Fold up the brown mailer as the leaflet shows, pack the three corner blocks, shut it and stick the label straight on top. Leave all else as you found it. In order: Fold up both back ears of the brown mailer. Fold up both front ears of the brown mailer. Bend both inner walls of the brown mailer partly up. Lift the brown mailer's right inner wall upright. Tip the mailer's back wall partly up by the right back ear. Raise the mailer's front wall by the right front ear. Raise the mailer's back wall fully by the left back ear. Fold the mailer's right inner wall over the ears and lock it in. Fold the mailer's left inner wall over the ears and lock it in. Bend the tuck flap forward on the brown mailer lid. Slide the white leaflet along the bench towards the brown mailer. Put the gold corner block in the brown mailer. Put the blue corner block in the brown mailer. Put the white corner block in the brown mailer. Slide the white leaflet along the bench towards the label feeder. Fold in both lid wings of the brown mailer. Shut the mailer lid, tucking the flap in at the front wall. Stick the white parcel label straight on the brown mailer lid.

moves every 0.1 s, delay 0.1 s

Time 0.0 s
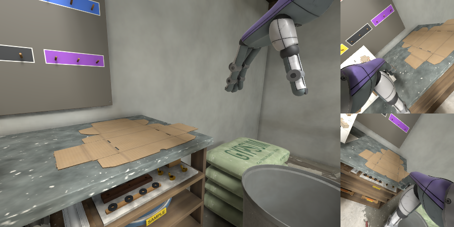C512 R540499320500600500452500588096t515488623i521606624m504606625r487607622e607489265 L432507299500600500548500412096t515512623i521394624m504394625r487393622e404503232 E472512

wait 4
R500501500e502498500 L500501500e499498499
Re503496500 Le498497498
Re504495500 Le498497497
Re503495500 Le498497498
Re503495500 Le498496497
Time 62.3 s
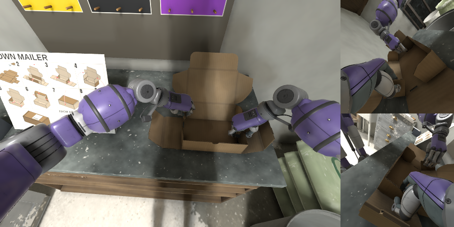C554 R569635324513599493401514507000t520539605i519554606m506545563r490543555e607574260 L515626343520594527402520501000t514455621i517444624m504442624r487441622e428577284 E498554

Rt497518489 L498510490519500498500
L498511490519500498500t506473485i502520491
L498512491518500499500
L498513491518500499500
L497515491519499499500
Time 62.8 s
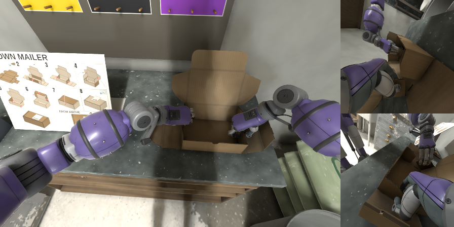C554 R569635324513599493401514507000t519539605i519554606m506545563r490543555e607574260 L515628339522579557403522508000t516455621i522444624m504443624r488441622e422584272 E498554

L497517490519499499500t504473485i497518491m501510495
L498516492513500499500
L499511497506500500500
Lt507473485i503521490
hold
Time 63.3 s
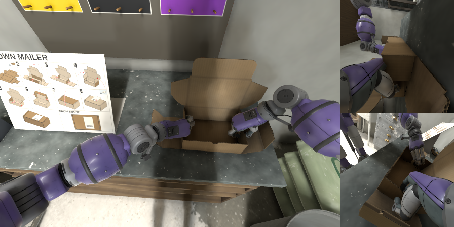C554 R569635324513599493401514507000t519539605i519554606m506545563r490543555e607574260 L515631336524562575403522513000t513455621i516444624m504443624r487441622e422591262 E498554

hold
hold
L498507499t507473485i499520490
R497502500501502500500 L498508499499499501500
R494500500502505500500t499513492i503485490 L498508498497499501500
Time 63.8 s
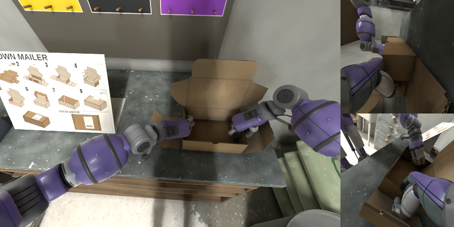C554 R569635324513599493401514507000t518539605i519554606m506545563r490543555e607574260 L515631336524562575403521513000t514455621i520444624m504443624r488441622e422591262 E498554

R495500500t499505498i501494497 L497509497496499501500
R498500500501502499500t501500500i500501500 L497509497496500501500
R499500500t501499500 L497509497496500501500
Rt500500499 L497510496496499501500
R499500500 L497509496497499501500
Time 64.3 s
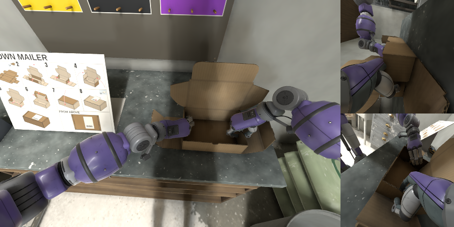C554 R568635323513599494402514512000t519538606i519555606m506545563r490543555e607574258 L514632335523566571403522512000t514455621i520445624m504443624r488441622e421590262 E498554

R500496500t500498500i500502500 L498509497
R501481500502500500500t500491500i499510500m500500502r500499503
R502464500504501500500t499495501i499505501m500499503r500498505
R506454501506501501500t499492501i499508501m500497506r500499505 Lt509473485r500505498
R510453502507501504500t499496501i499505501m500500507r500498506
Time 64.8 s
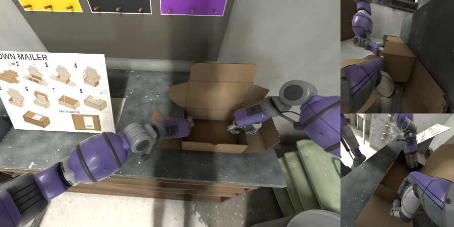C554 R568624324513599498402513513007t518531606i519562607m506545565r490542559e610571257 L514632335523567571403522511000t514455621i520445624m504443624r488441622e421590262 E498554

R515456505510501507500m500500506r500499505
R520456508512501509500m500500505
R522457509513501509500r500499502
R521460509512501509500m500500502
R512475505508500506500m500500501
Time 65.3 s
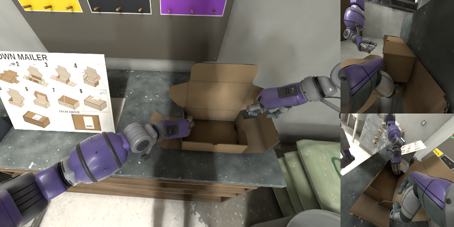C554 R577601328500599517401498516012t518528606i518566607m506543573r490540565e620560250 L514632335523567571403522511000t514455621i520445624m504443624r487441622e421590262 E498554

R505491502
hold
R500501501
Lt510472485i500521490
Rt500497504i499504506m500500504r500500501
Rt500487514i499516516m499503521r500498513
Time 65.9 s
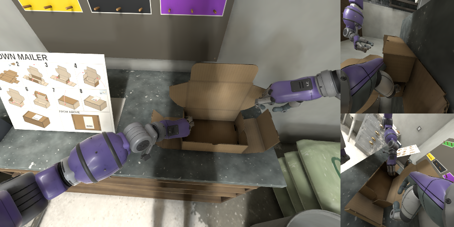C554 R579597329497598522401493515012t517528606i518567607m506543574r490540566e621557247 L514632335523567571403522511000t514455621i520445624m504443624r487441622e421590262 E498554

Rt501473518i501530517m498525543r499510539
Rt498466512i503533509m498549544r497546554 Lt510472484i501522489
Rt498473503i505521501m499558529r498564541
Rt497486499i503509499m500535511r499556517
Rt499494499m500519501r500525501
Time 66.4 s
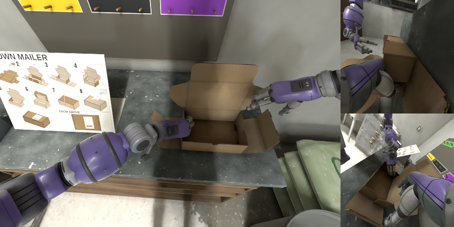C554 R578597329497598522401493516086t516493624i519603625m504586625r488577622e621557247 L514632335523567571403522511000t514455621i520444624m504443624r487441622e421590262 E498554

Ri500501500m500508499r500511498
hold
hold
R509500501501500501500t500503501i500498501m500498500r500498500
R518500502502500502500t500505502m500497500
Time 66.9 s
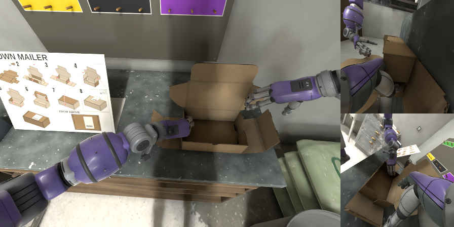C554 R578597329497598522401493516096t515488623i521606624m504606625r488606622e621557247 L514632335523567571403522511000t514455621i520445624m504443624r487441622e421590262 E498554

R522500502502499502500i500496501m500495500r500495500 Lt511472484m500509496r501505499
R522500503502499502500t500507502m500499500r500494500
R522500503502499502500t500519503i500490503m500496501
R522500503502499502500t499503500i500495500m500495500r500497500
R521502502502499502500r500496500
